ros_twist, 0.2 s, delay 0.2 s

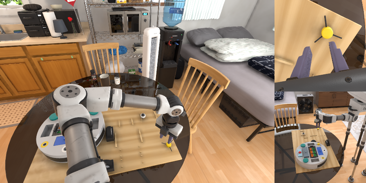R 531 -298 81, 0 0 -100, -90 -44 0, 34. Base. Camera 250 -33 656, 73 -30 -61, -37 -93 0

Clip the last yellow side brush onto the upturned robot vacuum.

twist: {linear: {x: -0.003, y: -0.007, z: -0.003}, angular: {x: -0.01, y: -0.01, z: -0.04}}
gripper: {position: 0.034}
cmd_vel: {linear: {x: 0.000, y: 0.000}, angular: {z: 0.00}}
